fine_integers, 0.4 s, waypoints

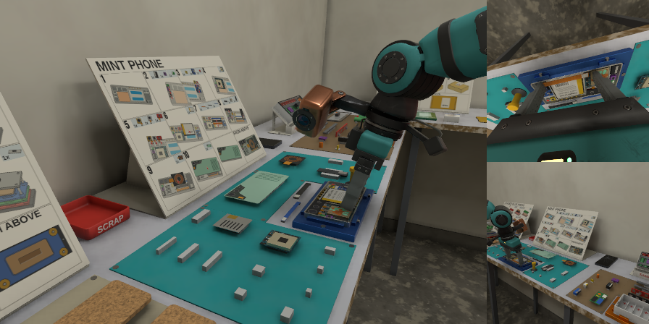R 487 -173 30, 26 3 -97, 0 100 3, 91. Camera 406 419 275, 44 -84 -31, -89 -46 0
48654,-17318,3048,65,28788,494,9117

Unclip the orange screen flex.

48648,-17013,3444,67,28786,506,9006
